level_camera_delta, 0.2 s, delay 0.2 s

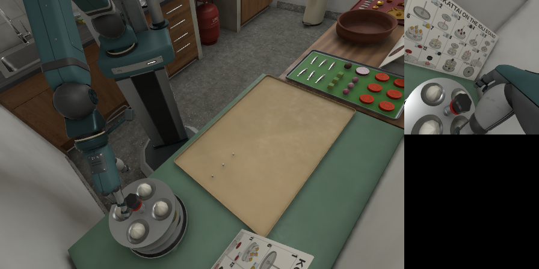R -253 459 196, 0 100 0, 20 0 -98, 72, tips 15 -12 123, 15 105 124, 6 43 74. Camera 705, -11 79 60, 99 14 0

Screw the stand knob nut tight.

R501501497493486510477t500516501i500482502m500500500
